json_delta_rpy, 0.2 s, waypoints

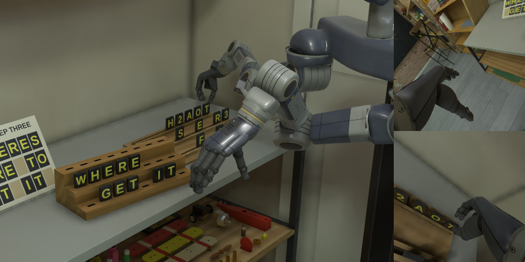R 60 -881 84, 4 -7 -100, 44 -89 8, 21, tips 15 29 124, 24 64 125, 7 65 126, -10 40 66, -21 39 60. L 505 114 261, 0 0 -100, -100 0 0, 96, tips 15 12 123, 21 -106 124, 4 -106 125, -13 -107 122, -28 -104 102. Base. Camera 1078 1220 843, -40 -85 -36, -91 42 2

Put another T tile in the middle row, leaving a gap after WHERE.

{"right": {"position": {"x": 0.1, "y": -0.2, "z": -20.9}, "grip": 0.05, "thumb": {"thumb_x": 0.1, "thumb_y": 8.2, "thumb_z": 0.1}, "index": {"index_x": 0.1, "index_y": -9.4, "index_z": 0.1}, "middle": {"middle_x": 0.0, "middle_y": -10.2, "middle_z": 0.2}, "ring": {"ring_x": 0.0, "ring_y": 0.1, "ring_z": 0.1}, "little": {"little_x": 0.2, "little_y": -0.1, "little_z": 0.0}}, "left": {"position": {"x": -0.6, "y": 0.2, "z": 0.4}}, "base": {"forward": 0.1, "left": -0.1, "turn_left": 0.1}}
